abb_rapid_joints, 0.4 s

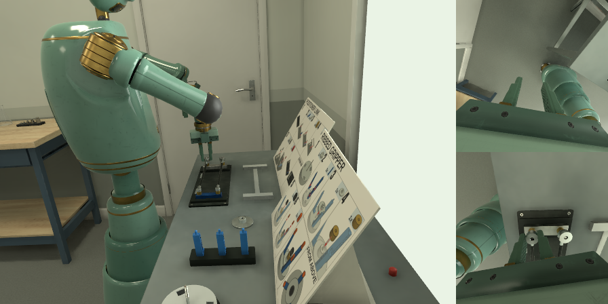R joints 59 5 -96 91 -155 100 155, 325 43 61, 0 -1 -100, 99 -11 0, 22. L joints 54 90 -74 123 101 -84 59, 301 422 172, 0 0 -100, 0 -100 0, 40. Torso joints 463. Base. Camera 125 -1168 508, 22 92 -33, 96 -26 -8
T_ROB_R: MoveAbsJ [59.3,5.0,-95.5,90.6,-154.6,100.3,154.5], vmax, fine, tool0;
T_ROB_R: g_MoveTo 22.3;
T_ROB_L: MoveAbsJ [53.7,89.8,-74.5,122.7,100.9,-83.8,59.3], vmax, fine, tool0;
T_ROB_L: g_MoveTo 40.2;
Set_torso [463.5];
Set_base [0.0,0.0,0.0];

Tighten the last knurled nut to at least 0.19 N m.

T_ROB_R: MoveAbsJ [63.7,4.3,-100.9,90.6,-148.2,94.5,130.4], vmax, fine, tool0;
T_ROB_R: g_MoveTo 33.6;
